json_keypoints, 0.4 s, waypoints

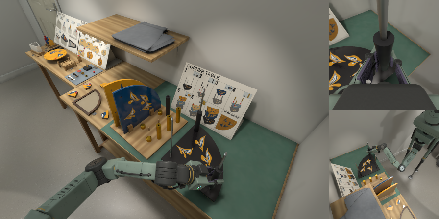R 706 -444 930, 51 -66 -56, -79 -61 -1, 24. Base. Camera 353 -385 1604, 64 30 -71, 42 -91 0
{"arm": {"points": [645.0, -365.4, 996.9, 723.6, -430.9, 930.5, 688.8, -457.5, 929.9]}, "base": [0.0, 0.0, 0.000]}

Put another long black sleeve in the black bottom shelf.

{"arm": {"points": [644.7, -364.9, 959.6, 713.9, -437.4, 892.9, 698.0, -449.5, 892.6]}, "base": [0.1, 0.2, 0.000]}
